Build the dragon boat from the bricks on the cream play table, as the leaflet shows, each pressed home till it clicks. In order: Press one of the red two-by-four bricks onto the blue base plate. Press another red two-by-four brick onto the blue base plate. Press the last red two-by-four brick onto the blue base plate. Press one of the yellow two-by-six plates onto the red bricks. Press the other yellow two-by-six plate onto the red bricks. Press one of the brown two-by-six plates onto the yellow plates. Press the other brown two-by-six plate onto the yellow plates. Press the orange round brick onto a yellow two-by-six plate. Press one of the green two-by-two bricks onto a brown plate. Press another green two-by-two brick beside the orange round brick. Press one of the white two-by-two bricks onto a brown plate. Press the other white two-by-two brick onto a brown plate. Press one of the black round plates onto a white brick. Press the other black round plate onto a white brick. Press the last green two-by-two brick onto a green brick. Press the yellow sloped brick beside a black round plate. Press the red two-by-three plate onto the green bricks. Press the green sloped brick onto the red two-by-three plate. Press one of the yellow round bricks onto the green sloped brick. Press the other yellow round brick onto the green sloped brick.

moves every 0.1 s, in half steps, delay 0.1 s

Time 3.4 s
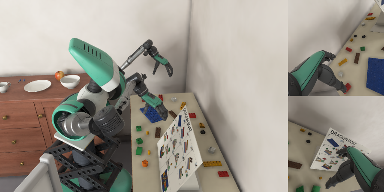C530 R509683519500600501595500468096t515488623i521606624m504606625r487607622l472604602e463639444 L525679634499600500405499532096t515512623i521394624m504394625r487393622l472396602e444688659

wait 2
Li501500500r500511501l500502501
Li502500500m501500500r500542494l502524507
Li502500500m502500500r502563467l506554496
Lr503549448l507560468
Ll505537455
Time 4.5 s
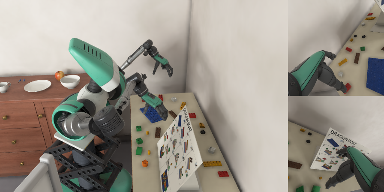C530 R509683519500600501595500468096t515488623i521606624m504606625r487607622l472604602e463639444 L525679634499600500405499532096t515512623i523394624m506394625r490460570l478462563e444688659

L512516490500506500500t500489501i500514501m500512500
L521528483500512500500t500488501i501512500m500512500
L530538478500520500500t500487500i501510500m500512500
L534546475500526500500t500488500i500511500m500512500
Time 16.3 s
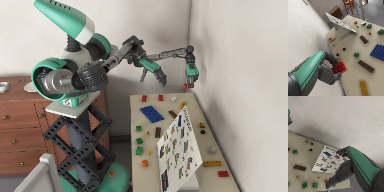C530 R505640533500600501596501472096t515488623i521606624m504606625r487607622l472604602e450597460 L566688613499600500492500600025t515473624i524433625m506432625r490457556l478458551e487647632

L501498496 B480522515
B487515510
hold
hold
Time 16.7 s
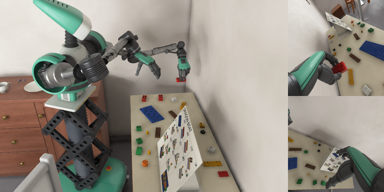C530 R500640551500600500597500476096t515488623i521606624m504606625r487607622l472604602e448597474 L557687634500600499487501599025t515473624i524433625m506432625r490457556l478458551e477647648

hold
hold
hold
hold
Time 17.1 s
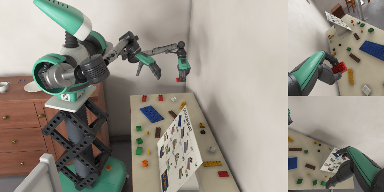C530 R500640550500600501597501476096t515488623i521606624m504606625r487607622l472604602e448597474 L558687633499600500487500599025t515473624i524433625m506432625r490457556l478458551e477647648

hold
hold
hold
hold
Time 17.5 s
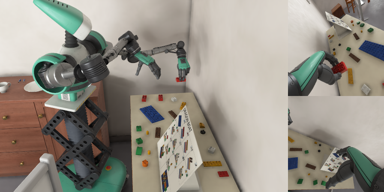C530 R500640550500600500597500476096t515488623i521606624m504606625r487607622l472604602e448597474 L557687633499600500487500599025t515473624i524433625m506432625r490457556l478458551e477647648

hold
Le498494508
Le496488516
Le497484520
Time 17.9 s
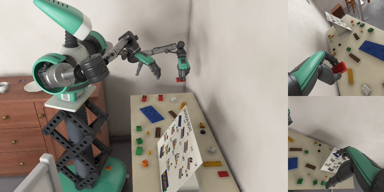C530 R500640550500600500597500476096t515488623i521606624m504606625r487607622l472604602e448597474 L557687633499600500487500599025t515473624i524433625m506432625r490457556l478458551e477646650

Le497484520
Le498484518
hold
Le498492508
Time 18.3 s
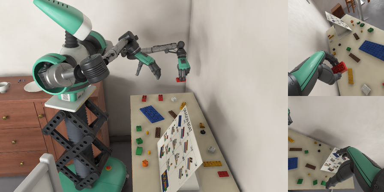C530 R500640550500600500597500476096t515488623i521606624m504606625r487607622l472604602e448597474 L557687633499600500487500599025t515473624i524433625m506432625r490457556l478458551e476643653

hold
hold
hold
L489508493500496500500
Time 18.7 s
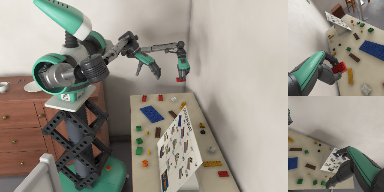C530 R500640550500600500597500476096t515488623i521606624m504606625r487607622l472604602e448597474 L557687633499600500487500599025t515473624i524433625m506432625r490457556l478458551e476642654

L481514487500490500500
L475518485500480500500
L473518483498474500500
L468522480498468500500
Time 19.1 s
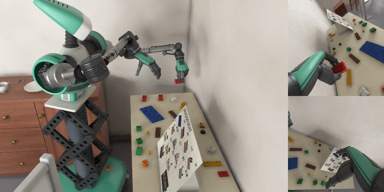C530 R500640550500600500597500476096t515488623i521606624m504606625r487607622l472604602e448597474 L554690631499600500479499598025t515473624i524433625m506432625r490457556l478458551e470647659

L467522477500464500500
L465524477500464500500
L464524479498464500500
L462524478498464500500
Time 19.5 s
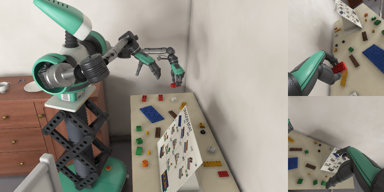C530 R500640550500600500597500476096t515488623i521606624m504606625r487607622l472604602e448597474 L547695626499600501455499589025t515473624i524433625m506432625r490457556l478458551e459650669

L462524480500464500500
L461526482500464500500
L463526483498462500500
L463526484498462500500
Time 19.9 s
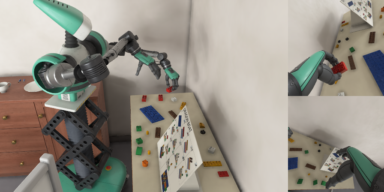C530 R500640550500600500597500476096t515488623i521606624m504606625r487607622l472604602e448597474 L538702622500600500429499571025t515473624i524433625m506432625r490457556l478458551e447646679

L460526486500464500500
L460526488500464502500
L460526488500464502500
L459526490500464500500
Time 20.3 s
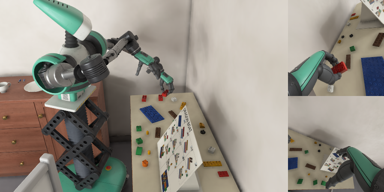C530 R500640550500600500597500476096t515488623i521606624m504606625r487607622l472604602e448597474 L530707619499600500414499551025t515473624i524433625m506432625r490457556l478458551e444642682

L458526494500464500500
L459526498500462500500
L459526500500462500500e489504501
L460526502500462500500
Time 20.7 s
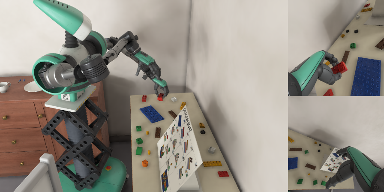C530 R500640550500600500597500476096t515488623i521606624m504606625r487607622l472604602e448597474 L522713618499600500403499526025t515473624i524433625m506432625r490457556l478458551e440642683

L460526504500462500500t504467487i499517495
L458526504500464502500
L459524506500464500500
L461526509500462500500
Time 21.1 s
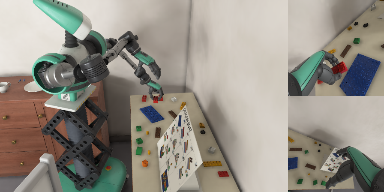C530 R500640550500600500597500476096t515488623i521606624m504606625r487607622l472604602e448597474 L513718618499600500400499498025t515473624i525433625m506432625r490457556l478458551e437645683

L461528509502464500500t503468487i497516495
L463528507502466500500t503469488
L466528506500466500500
L470526505500470502500
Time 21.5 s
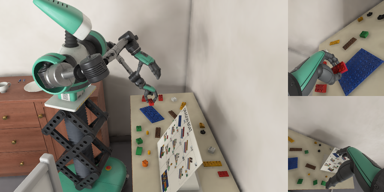C530 R500640550500600500597500476096t515488623i521606624m504606625r487607622l472604602e448597474 L503725620500600500406500467026t515473624i525433625m506432625r490457556l478458551e433654681

L474528506501478502500
L484526504502488500500
L494524500
L498514500
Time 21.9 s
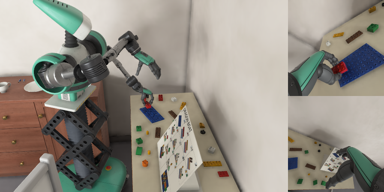C530 R500640550500600500597500476096t515488623i521606624m504606625r487607622l472604602e448597474 L499730621499600500411499454026t515473624i525433625m506432625r490457556l478458551e430658679

L500504500500500500500
hold
hold
hold
L501510504499496498500
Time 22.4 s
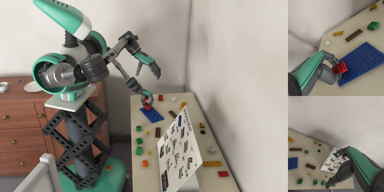C530 R500640550500600500597500476096t515488623i521606624m504606625r487607622l472604602e448596474 L498732621499600500411499454026t515473624i525433625m506432625r490457556l478458551e430659678

L502522507499494498500
L501522504
L501512502
hold
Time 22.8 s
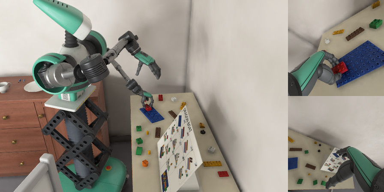C530 R500640550500600500597500476096t515488623i521606624m504606625r487607622l472604602e448597474 L499736622500600499412500452026t515473624i525433625m506432625r490457556l478458551e429661677

L500502500
R500500500 Lt504469488
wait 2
L500508500
L500514500
L498518500
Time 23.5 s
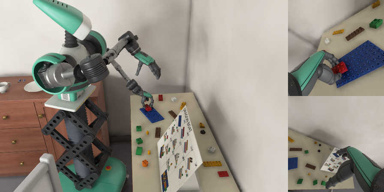C530 R500640550500600500597500476096t515488623i521606624m504606625r487607622l472604602e448597474 L499736622500600499412500452025t515473624i525433625m506433625r490457556l478458551e429661677

L498522500t505466487i497516495
L498528501t504464485i497518494m499516494e501508496
L498530501t504463484i497519494m499517494
Lt505462483i497519493m499517493
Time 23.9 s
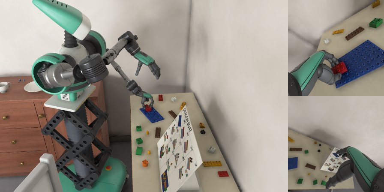C530 R500640550500600500597500476096t515488623i521606624m504606625r487607622l472604602e448597474 L499737622501600499412501452025t515473624i524434625m506433624r490457556l478458551e429662676

Lt505461482i497519493m500518493
L498518501500500502500i497520493
L498510501t506460482
L498502501
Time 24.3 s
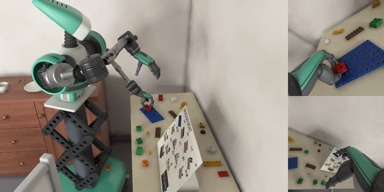C530 R500640550500600500597500476096t515488623i521606624m504606625r487607622l472604602e448597474 L499738622502600499412501452025t514473624i523434625m507433624r490457556l478458551e429662677

L498498500
L500498500
Lt505462483i498519493
Lt504463484m498517493
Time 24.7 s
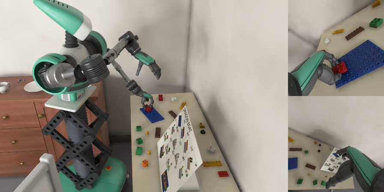C530 R500640550500600500597500476096t515488623i521606624m504606625r487607622l472604602e448597474 L499737622501600499412500452025t515473624i524434625m507433624r490457556l478458551e429661677

hold
Lt504464485i497518494
Lm499516493
Lt505465485
hold
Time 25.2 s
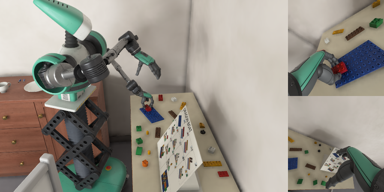C530 R500640550500600500597500476096t515488623i521606624m504606625r487607622l472604602e448597474 L499737622501600499412500452025t514474624i524434625m506433624r490457556l478458551e429661677

Lt503473491i498513496m500512496
L498498500t501490498i499505499m500504499
Lt500501500i500499500m500499500
L500498500t500501500i500499500
L500496500t500501500i500498500m500498500
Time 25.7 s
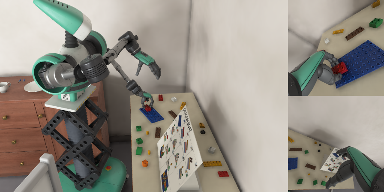C530 R500640550500600500597500476096t515488623i521606624m504606625r487607622l472604602e448597474 L499737622501600499412500452029t514476624i524432625m506432625r490457556l478458551e429661677

L500482500t500501500i500498500m500498500
L505470503t500506499i500495500m500494500r500501501l500501501
L526464513500508500500t500511500i500489500m500489500r501503503l500502504
L551464525500518502500t501508500i500492500m500491500r500502506l500501503
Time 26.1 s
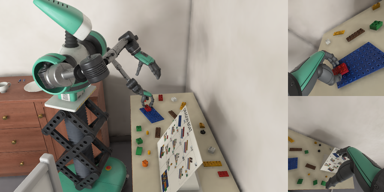C530 R500640550500600500597500476096t515488623i521606624m504606625r487607622l472604602e448597474 L499733622501600499412500452034t514478624i524429625m506428625r490458556l478459551e430659678

L575476539500526502500i500495500m500496500r500501504l501501505
L586490552500532500500r500500503
L578496569500534500500r500499504l501501504
L562496582500534500500l500500502
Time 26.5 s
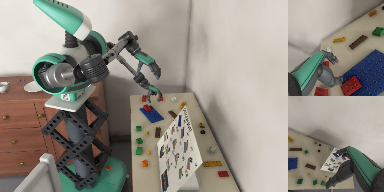C530 R500640550500600500597500476096t515488623i521606624m504606625r487607622l472604602e448597474 L514729630500600499405499469050t515486624i524421625m506420625r490460561l479461557e435650682

L541496591500532500500r500500502l500500502
L522498594500530500500r500500502
L512500583500524498500
L508504566500518498500r500500501
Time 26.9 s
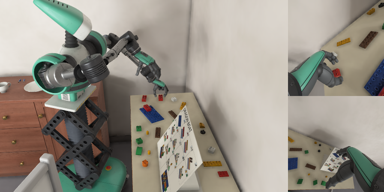C530 R500640550500600500597500476096t515488623i521606624m504606625r487607622l472604602e448597474 L523728649499600500400499493051t515486624i524421625m506420625r490460565l478461559e438634686

L504512540500510500500
L500518516
L499514504
hold
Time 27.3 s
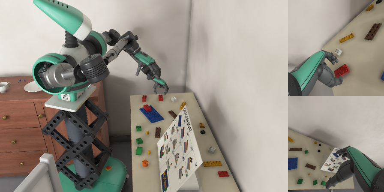C530 R500640550500600500597500476096t515488623i521606624m504606625r487607622l472604602e448597474 L524731659499600500400499502051t515486624i524421625m506420625r490460566l478461560e438630686

hold
hold
hold
L503514503t500499500
L507528506500502500500t500491500i499504500m500503500r500500499l500500499
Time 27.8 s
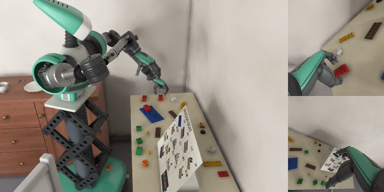C530 R500640550500600500597500476096t515488623i521606624m504606625r487607622l472604602e448597474 L524731659499600500400499501051t515486624i524421625m506420625r490460566l478461560e438631686

L505530505t500498500i500502500m500501500r500501500l501500500
L501526502t500494500i500504500m500503500r500501500
L500518500t500502500i500501500r500500501
L500508500
